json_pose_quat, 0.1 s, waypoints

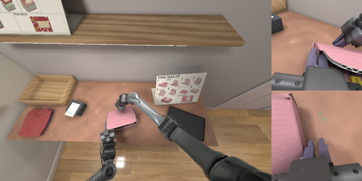R 551 49 56, 17 30 -94, 98 -2 18, 14. L 420 147 127, 95 -1 -31, -1 -100 1, 6. Base. Camera 224 -18 878, 47 -13 -87, -27 -96 0
{"right": {"position": [0.551, 0.049, 0.056], "rotation": [0.046, -0.692, -0.700, -0.171], "gripper": 0.014}, "left": {"position": [0.420, 0.147, 0.127], "rotation": [0.009, 0.810, 0.000, 0.586], "gripper": 0.006}, "base": [0.000, 0.000, 0.000]}

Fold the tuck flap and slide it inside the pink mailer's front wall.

{"right": {"position": [0.544, 0.050, 0.052], "rotation": [0.046, -0.690, -0.702, -0.171]}, "left": {"position": [0.421, 0.146, 0.123], "rotation": [0.011, 0.817, -0.001, 0.576], "gripper": 0.004}}
